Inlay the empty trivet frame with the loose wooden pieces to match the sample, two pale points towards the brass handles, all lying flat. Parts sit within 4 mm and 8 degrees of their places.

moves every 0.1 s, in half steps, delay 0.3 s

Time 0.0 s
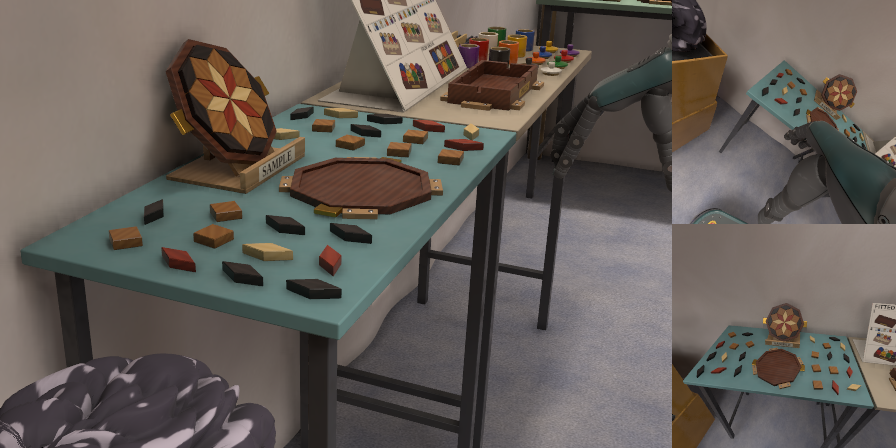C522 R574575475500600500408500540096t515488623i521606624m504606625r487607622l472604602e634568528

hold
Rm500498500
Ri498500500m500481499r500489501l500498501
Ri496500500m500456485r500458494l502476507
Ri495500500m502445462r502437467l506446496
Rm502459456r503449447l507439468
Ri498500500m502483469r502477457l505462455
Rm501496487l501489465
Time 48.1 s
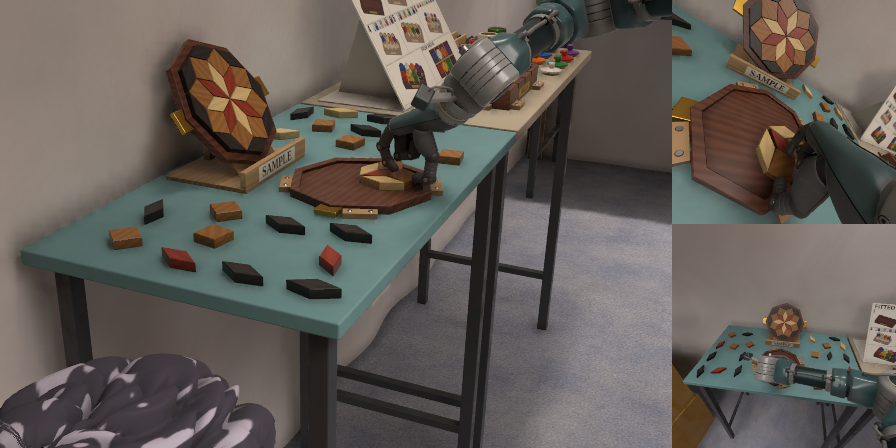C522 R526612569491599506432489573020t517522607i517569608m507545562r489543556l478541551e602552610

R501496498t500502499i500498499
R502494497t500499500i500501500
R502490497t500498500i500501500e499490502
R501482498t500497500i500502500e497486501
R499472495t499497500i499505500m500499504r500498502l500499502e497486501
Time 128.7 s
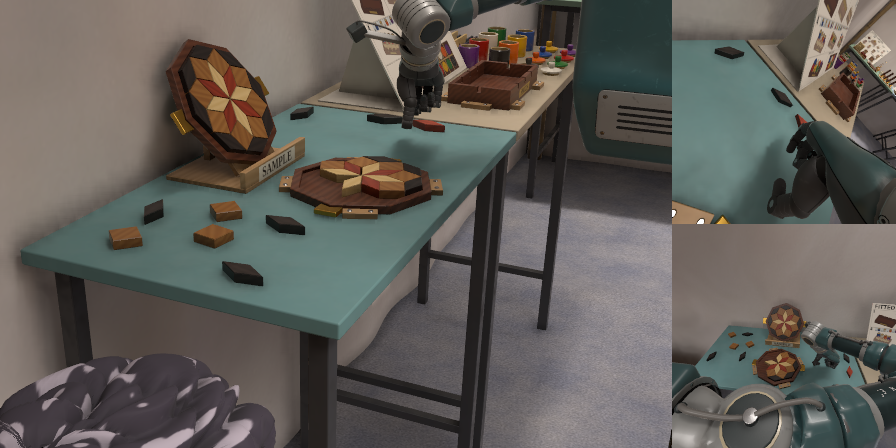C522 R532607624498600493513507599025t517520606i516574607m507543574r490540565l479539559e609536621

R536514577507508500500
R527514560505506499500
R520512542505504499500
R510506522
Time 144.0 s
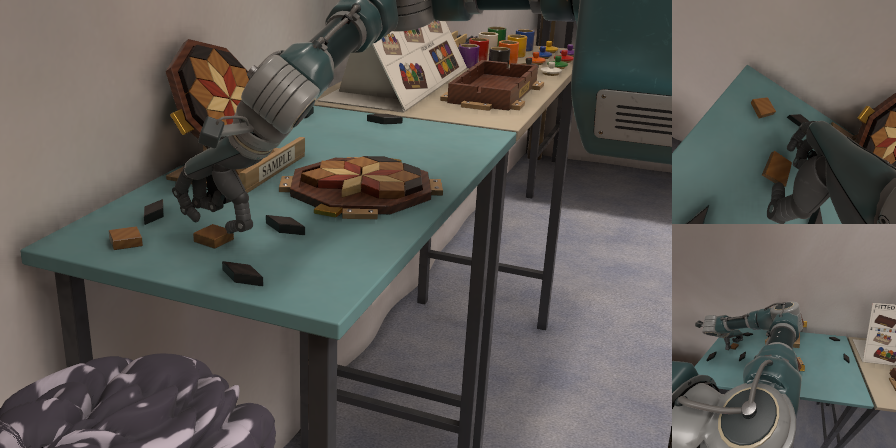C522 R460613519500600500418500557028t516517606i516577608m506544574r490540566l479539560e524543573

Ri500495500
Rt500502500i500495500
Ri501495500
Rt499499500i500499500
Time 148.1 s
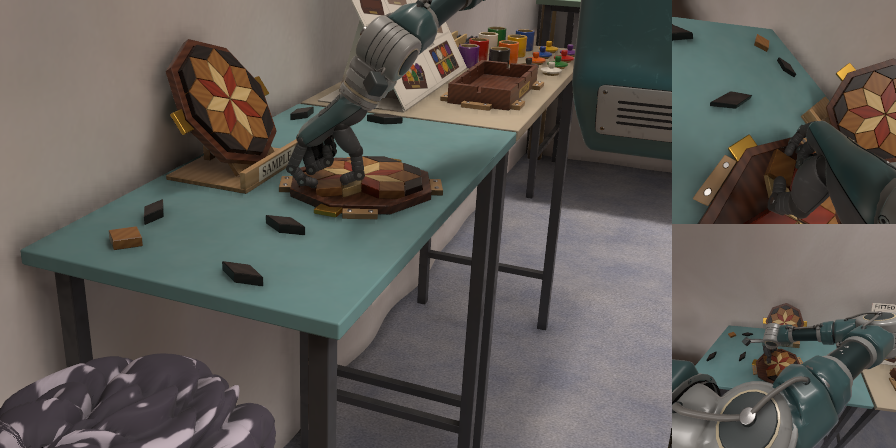C522 R497612559511599498401511504020t517522607i517570608m507545563r490543556l478542551e571533616

R502492497t499497500i500502500
R502482497t499495500i499507500m500499504r500499502l500499501
R496472495t499493502i499509501m500498507r500498506l501498505
R477474484500496500500t499495501i499507501m500498507r500499504l500499503
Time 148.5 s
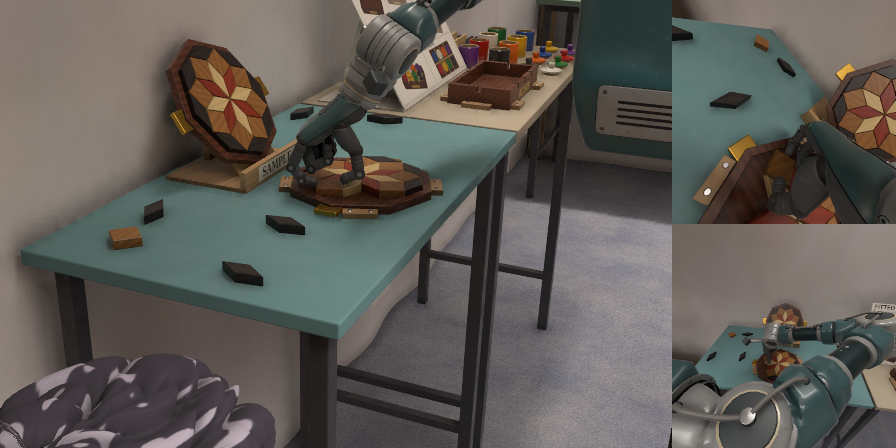C522 R497612559511599498401511504022t517521607i517571608m507545563r490543556l478542551e571532616

R454484468501490503500m500500506r500497504l501498505
R430492452501486503500m500500505r500498504l500500503
R417494444500484504500e419494457
R410496440500484504500l500500502
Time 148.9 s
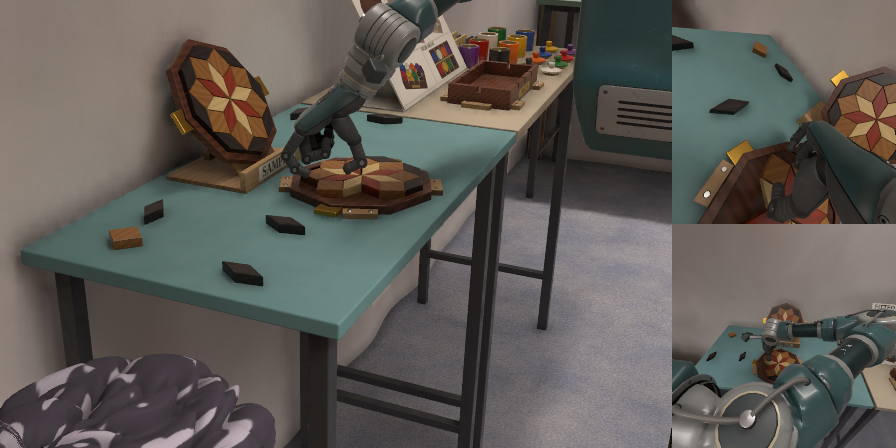C522 R493607556510599499401510501032t516514608i516579609m507543570r490541561l478540555e567530615

R410498440501484505500r500501502l501499502
R410502440501482505500
R410504440500482507500e429510440
R410504440499484506500
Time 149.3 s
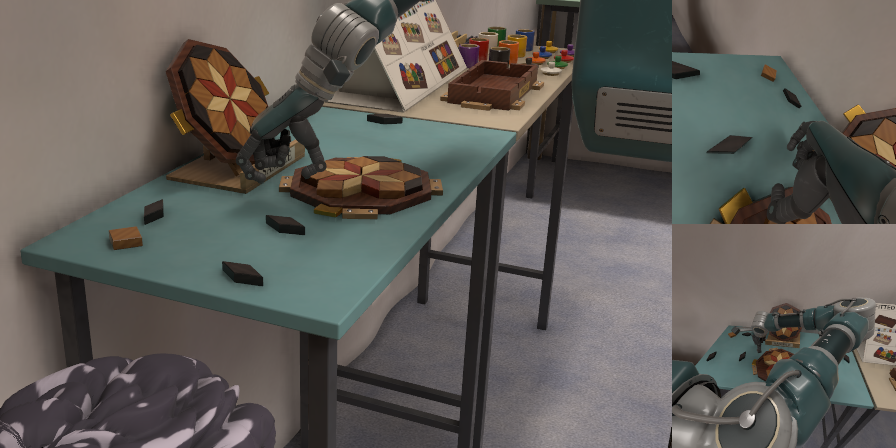C522 R477606546508600500401508491032t516514608i516580609m507543574r490539564l478540558e550530605

R410504440499484506500
R410506440499484506500
R412512441500484507500
R416514446500484507500e447532420
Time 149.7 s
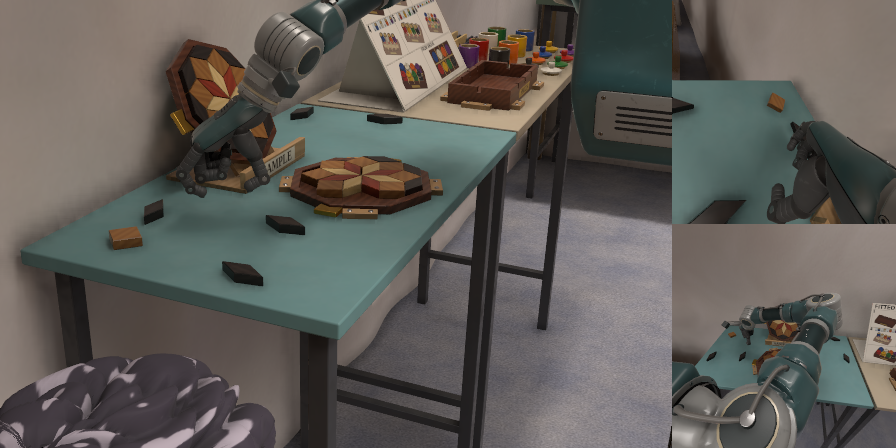C522 R457607533505600500403505478032t516514608i516580609m507543574r490540566l479539559e535533591

R426516452500486504500e458534425
R442514461500488504500e468534435
R457512470500492504500e477530447
R477506484
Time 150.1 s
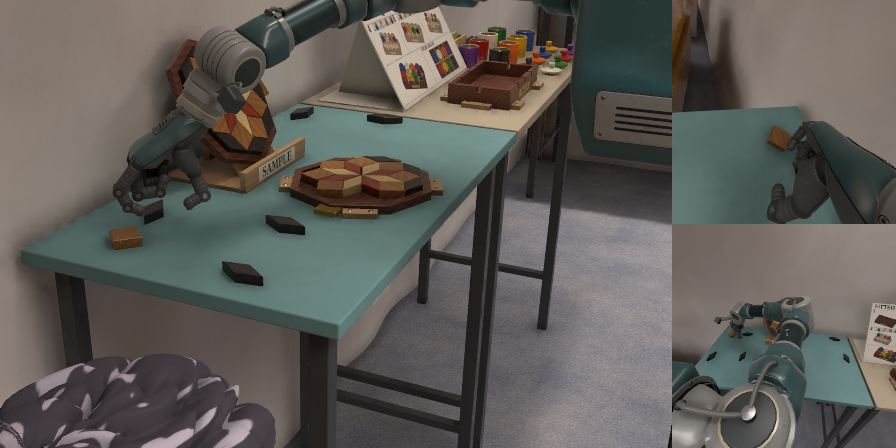C522 R439610522502600500406502467032t515514608i516580609m507543574r490540566l479539559e525539575

R494502494
hold
R503498499500498500500
hold
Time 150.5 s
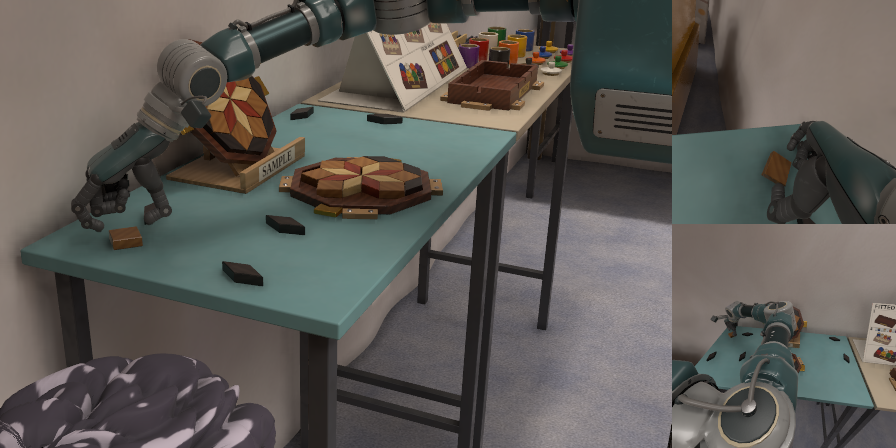C522 R431612516500600500407500462032t515514608i516580609m507543574r490540566l479539559e522543568

hold
R503508499t501503498i500497498
R503516499t501506498i500495498
R503516499
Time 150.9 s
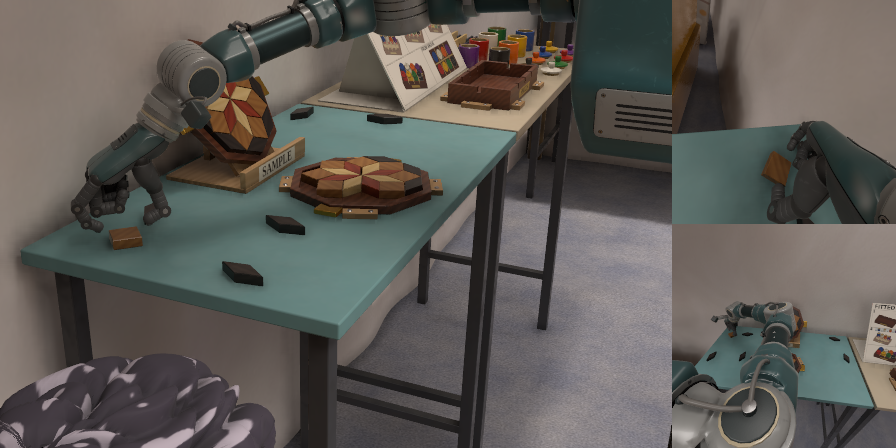C522 R431612517500600500408500461032t515514608i516580609m507543574r490540566l479539559e522543568

R501510498t500505500i500495500
R501506498t500504500i500495500
Ri500495500
Ri501495500
